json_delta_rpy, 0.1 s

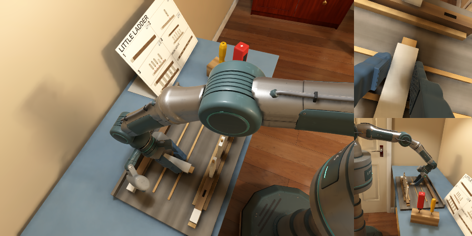R 531 248 39, -58 -16 -80, -27 96 0, 34. Base. Camera 301 381 800, 41 -32 -85, -75 -66 -11

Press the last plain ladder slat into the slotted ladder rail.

{"arm": {"grip": 0.22}}
